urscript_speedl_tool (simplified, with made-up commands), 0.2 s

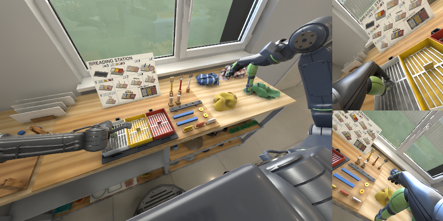R 311 278 413, 0 100 0, -35 0 94, 96, tips 15 -12 123, 21 106 124, 4 106 125, -13 107 122, -28 104 102. L -267 505 280, -5 100 9, 48 10 -87, 0, tips 15 -43 124, 17 -55 125, 6 -45 62, -10 -43 56, -22 -42 51. Base. Camera 1371, 0 75 66, 100 0 0

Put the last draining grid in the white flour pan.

right: speedl(in_tool([0.000, 0.000, 0.000, 0.00, 0.00, 0.00]), a=5)
right: rq_move(0)
right: set_thumb([0.000, 0.000, 0.000])
right: set_index([0.000, 0.000, 0.000])
right: set_middle([0.000, 0.000, 0.000])
right: set_ring([0.000, 0.000, 0.000])
right: set_little([0.000, 0.000, 0.000])
left: speedl(in_tool([0.001, 0.004, 0.025, 0.00, 0.00, 0.00]), a=5)
left: rq_move(255)
left: set_thumb([0.000, 0.000, 0.000])
left: set_index([0.000, 0.000, 0.000])
left: set_middle([0.000, 0.000, 0.000])
left: set_ring([0.000, 0.000, 0.000])
left: set_little([0.000, 0.000, 0.000])
set_base([0.000, 0.000, 0.00])
